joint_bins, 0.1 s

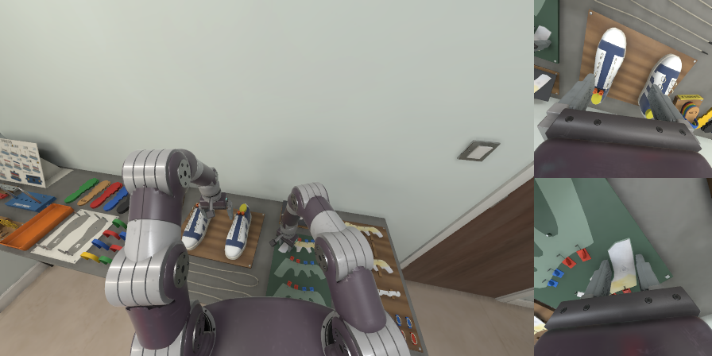R joints -15 58 25 83 -1 14 57, 442 -84 16, 0 -1 -100, 64 76 -1, 45. L joints 4 24 18 99 0 38 -4, 455 215 250, 0 0 -100, 0 100 0, 94. Torso joints 812. Base. Camera 26 2 885, 72 2 -69, 2 -100 0

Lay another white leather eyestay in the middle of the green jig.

128 124 128 131 128 129 128 141 128 128 128 128 128 128 128 255 128 128 128 128
